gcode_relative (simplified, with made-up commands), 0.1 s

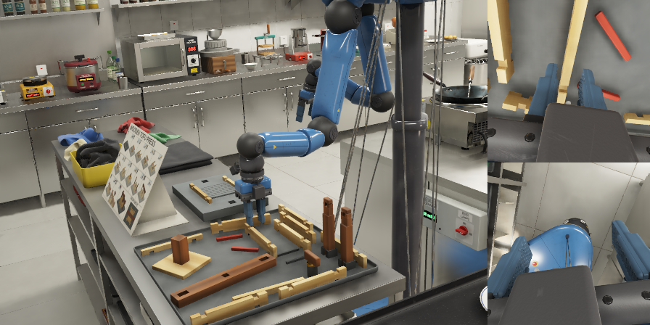R 325 -302 160, 24 -8 -97, -32 -95 0, 94. L 286 602 76, 0 0 -100, 74 67 0, 27. Base. Camera -175 1967 719, 32 -90 -31, -95 -31 -7

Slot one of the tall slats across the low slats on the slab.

T2 G91 G1 X0.0 Y0.0 Z-2.6
